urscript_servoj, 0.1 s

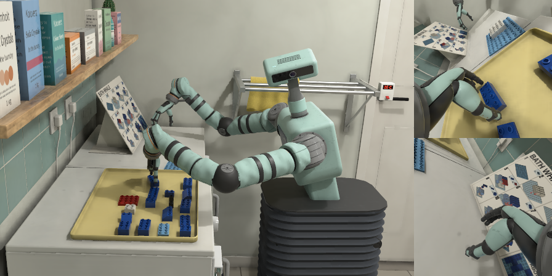R joints 65 48 17 72 99 -129 16, 640 -414 926, -1 0 -100, 86 51 -1, 64, tips 13 1 104, 18 78 105, 3 78 105. L joints 84 47 -42 75 120 -91 -7, 638 111 884, 0 0 -100, -27 96 0, 47, tips 13 2 105, 13 -79 106, 5 -37 62. Torso joints 126. Base. Camera 497 1695 1527, -3 -95 -30, -100 2 4
servoj([1.1373, 0.8378, 0.2951, 1.2632, 1.7214, -2.2492, 0.2807]) # right
rq_move(52) # right
set_thumb([0.013, 0.001, 0.104]) # right
set_index([0.018, 0.078, 0.105]) # right
set_middle([0.003, 0.078, 0.105]) # right
servoj([1.4679, 0.8163, -0.7390, 1.3063, 2.1029, -1.5844, -0.1224]) # left
rq_move(105) # left
set_thumb([0.013, 0.002, 0.105]) # left
set_index([0.013, -0.079, 0.106]) # left
set_middle([0.005, -0.037, 0.062]) # left
set_torso([0.126])
set_base([0.000, 0.000, 0.0000])

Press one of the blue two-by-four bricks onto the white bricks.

rq_move(51) # right
set_thumb([0.012, 0.000, 0.104]) # right
set_index([0.018, 0.077, 0.106]) # right
set_middle([0.003, 0.077, 0.105]) # right
servoj([1.4530, 0.8120, -0.7385, 1.3087, 2.0891, -1.5719, -0.1336]) # left
rq_move(107) # left
set_thumb([0.013, 0.001, 0.105]) # left
